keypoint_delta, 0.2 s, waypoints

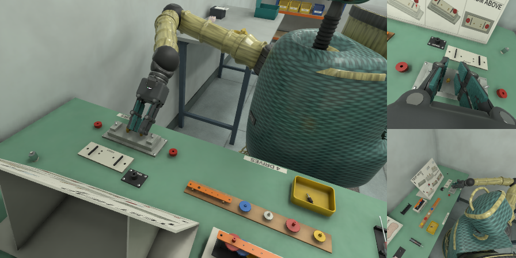R -142 444 528, -31 64 -71, -92 0 40, 24. Camera 1329, 4 64 76, 100 -6 0

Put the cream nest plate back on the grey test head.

R481458477512531528508517513
